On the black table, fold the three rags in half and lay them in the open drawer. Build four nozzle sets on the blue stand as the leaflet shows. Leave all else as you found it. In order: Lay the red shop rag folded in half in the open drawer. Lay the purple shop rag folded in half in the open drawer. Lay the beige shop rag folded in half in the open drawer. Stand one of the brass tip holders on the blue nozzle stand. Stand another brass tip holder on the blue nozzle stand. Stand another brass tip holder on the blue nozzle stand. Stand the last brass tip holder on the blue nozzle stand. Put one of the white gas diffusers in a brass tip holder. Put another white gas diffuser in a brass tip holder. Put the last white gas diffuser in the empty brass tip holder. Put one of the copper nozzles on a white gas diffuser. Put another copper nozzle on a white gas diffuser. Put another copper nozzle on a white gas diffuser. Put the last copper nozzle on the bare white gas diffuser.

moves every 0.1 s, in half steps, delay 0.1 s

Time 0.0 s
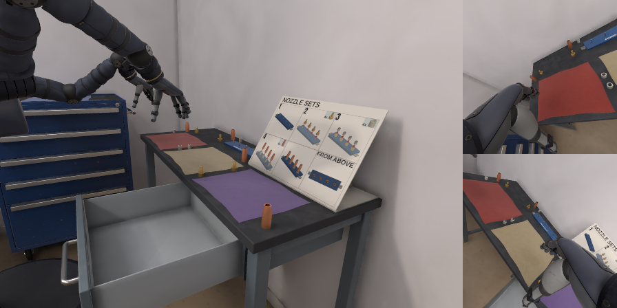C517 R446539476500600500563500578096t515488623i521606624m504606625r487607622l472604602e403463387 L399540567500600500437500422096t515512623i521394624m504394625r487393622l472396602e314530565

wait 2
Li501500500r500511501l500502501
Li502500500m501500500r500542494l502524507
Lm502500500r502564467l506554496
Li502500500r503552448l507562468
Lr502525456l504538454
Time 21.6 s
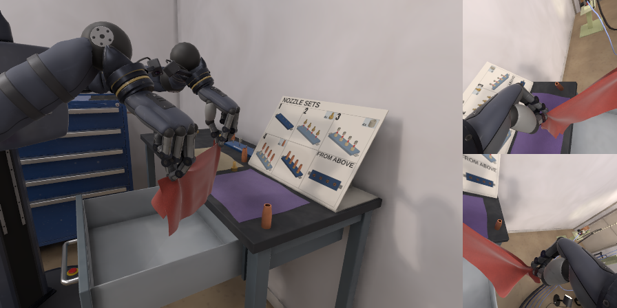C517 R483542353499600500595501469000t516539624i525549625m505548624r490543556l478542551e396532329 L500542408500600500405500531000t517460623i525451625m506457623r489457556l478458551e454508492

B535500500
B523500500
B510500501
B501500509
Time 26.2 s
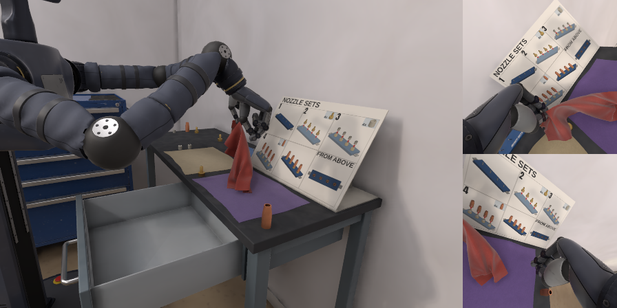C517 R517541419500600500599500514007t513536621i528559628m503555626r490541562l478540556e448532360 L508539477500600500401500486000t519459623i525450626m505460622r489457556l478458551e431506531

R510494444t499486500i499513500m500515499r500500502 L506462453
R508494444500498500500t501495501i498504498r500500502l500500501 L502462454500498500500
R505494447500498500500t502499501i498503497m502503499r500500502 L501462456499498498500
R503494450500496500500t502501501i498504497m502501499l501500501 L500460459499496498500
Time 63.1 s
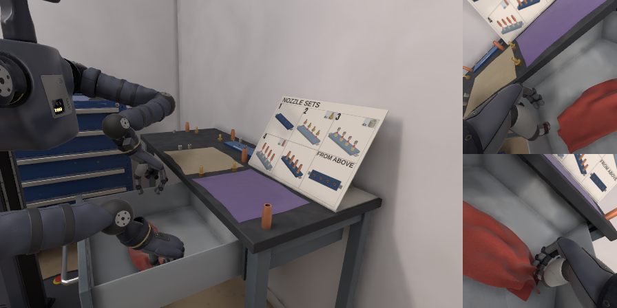C517 R463621384500600500586500551000t514539624i524552624m506547625r490540563l479539557e389553316 L438591441489599493414487450035t515478624i524428625m507428625r490459566l479461560e434533510

hold
Rr500500497
Rr500500497l500500498
Rl500500498
Rr500501497l500500498
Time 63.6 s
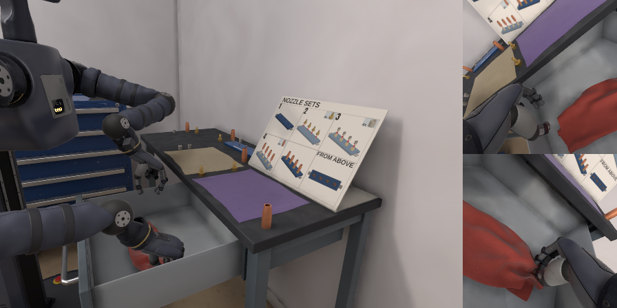C517 R463621384500600500586500551000t514539624i524552624m506547625r490540559l479539554e388553316 L438591441489599493414487450035t515478624i524428625m507428625r490459566l479461560e434533510

Rl500501498
hold
Rr499501499l500501499
Rr499502499l500501499
hold
Rl500501499
Rl500501500
Rr500501500
hold
R498500501
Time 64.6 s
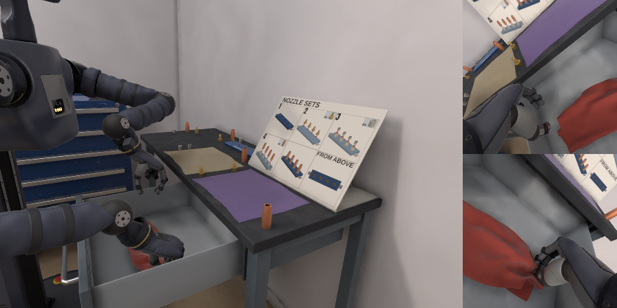C517 R463621384500600500586500551000t514539624i524552624m506547625r490543556l478542551e389553316 L438591441489599493414487450035t515478624i524428625m507428625r490459566l479461560e434533510

R498494501
R500488500
R500482500
R500478500
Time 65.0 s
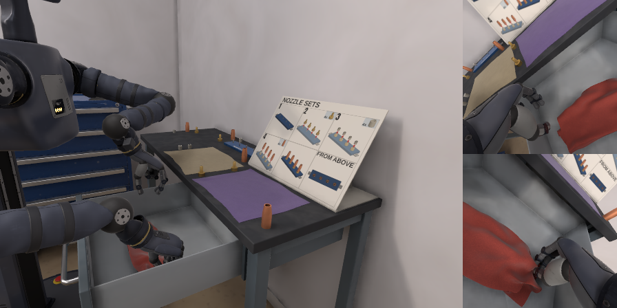C517 R463619384500600500586500551000t515540624i524552624m506546624r490543556l478542551e389552315 L438591440489599493414487450035t515478624i524428625m507428625r490459566l479461560e434533510

R500476500
R500474500
R500472500
R500468500
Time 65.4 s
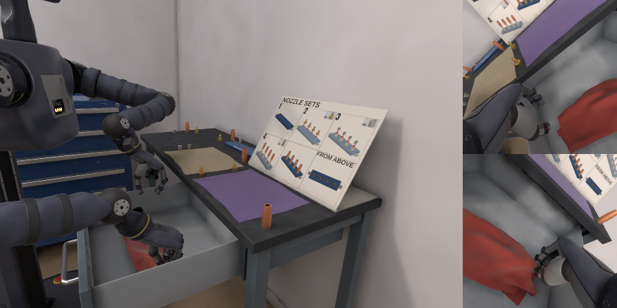C517 R463613384500600500586500551000t515540624i524552624m506546624r490543556l478542551e389549314 L438591440489599493414487450035t515478624i524428625m507428625r490459566l479461560e434533510

R500466500
R498464501
R498460501
R497458503
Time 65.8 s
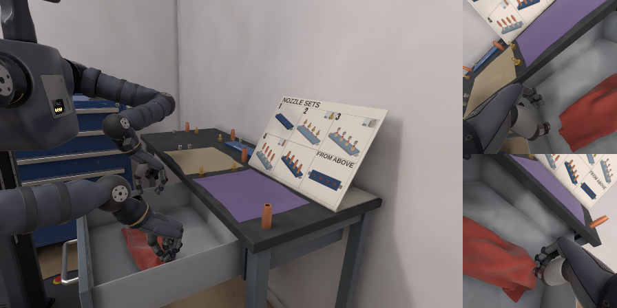C517 R463606384500600500586500551000t515541624i524552624m506546624r490543556l478542551e390545312 L438591440489599493414487450035t515478624i524428625m507428625r490459566l479461560e434533510

R497454503
R496450501
R496448501
R496446501
